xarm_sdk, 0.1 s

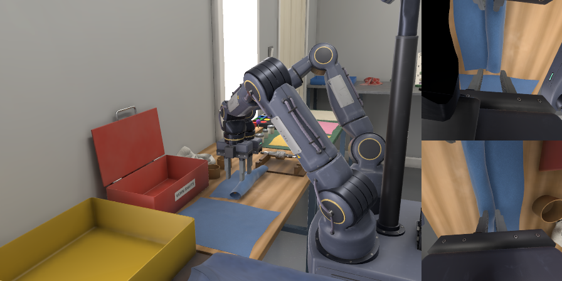R 461 -130 51, 0 0 -100, 100 0 0, 15. L 445 0 77, 0 0 -100, -100 0 0, 38. Camera -61 1112 560, 45 -85 -28, -89 -46 -4
right.set_servo_cartesian([460.7, -129.8, 51.0, -179.9, -0.2, 90.2])
right.set_gripper_position(114)
left.set_servo_cartesian([445.1, 0.0, 76.9, 179.8, 0.2, -89.9])
left.set_gripper_position(297)

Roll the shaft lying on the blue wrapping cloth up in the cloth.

right.set_servo_cartesian([469.4, -130.4, 46.4, -180.0, -0.2, 90.1])
right.set_gripper_position(113)
left.set_servo_cartesian([445.3, -0.3, 77.0, 179.9, 0.1, -89.9])
